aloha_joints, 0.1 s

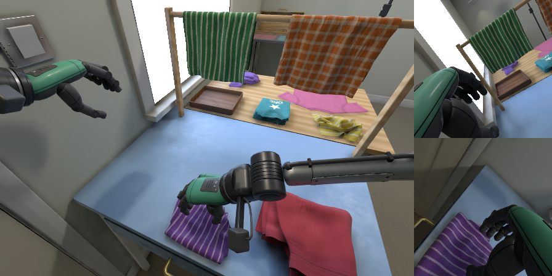R joints 101 37 -110 123 66 -34 21, 372 52 855, 4 6 -100, 26 96 7, 56, tips 15 11 125, 21 82 125, 4 82 125, -13 83 122, -28 85 109. L joints 24 32 21 131 58 -79 1, 501 271 1083, 49 -27 -83, -79 25 -55, 52, tips 15 -13 124, 21 -80 125, 4 -80 125, -12 -80 121, -28 -82 110. Torso joints 222. Base. Head 6 32. Camera 156 9 1281, 76 8 -65, 10 -100 -1
[0.423, 0.566, 0.364, 2.285, 1.014, -1.377, 0.016, 0.54, 0.015, -0.013, 0.124, 0.021, -0.080, 0.125, 0.004, -0.080, 0.125, -0.012, -0.080, 0.121, -0.028, -0.082, 0.110, 1.764, 0.654, -1.917, 2.148, 1.146, -0.596, 0.365, 0.58, 0.015, 0.011, 0.125, 0.021, 0.082, 0.125, 0.004, 0.082, 0.125, -0.013, 0.083, 0.122, -0.028, 0.085, 0.109, 0.222, 0.000, 0.000, 0.000, 0.100, 0.551]

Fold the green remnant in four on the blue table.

[0.429, 0.555, 0.351, 2.279, 0.992, -1.344, 0.009, 0.54, 0.015, -0.013, 0.124, 0.021, -0.081, 0.125, 0.004, -0.080, 0.125, -0.012, -0.080, 0.121, -0.028, -0.083, 0.109, 1.738, 0.709, -1.856, 2.180, 1.005, -0.616, 0.529, 0.51, 0.015, 0.014, 0.125, 0.021, 0.079, 0.125, 0.004, 0.081, 0.125, -0.013, 0.080, 0.122, -0.028, 0.083, 0.109, 0.222, 0.000, 0.000, 0.000, 0.098, 0.551]
